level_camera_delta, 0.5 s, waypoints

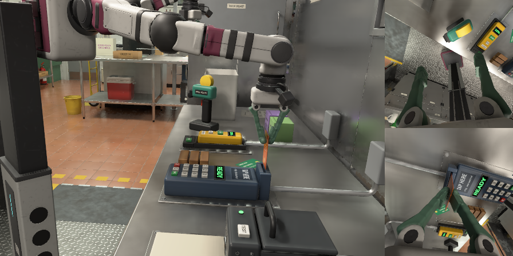R 188 244 772, 1 100 0, -100 1 7, 0. L -10 42 1363, 0 100 0, 65 0 -76, 100. Camera 397, 1 28 96, 100 -3 0

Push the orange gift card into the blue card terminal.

R499504500500500500500 L500500500
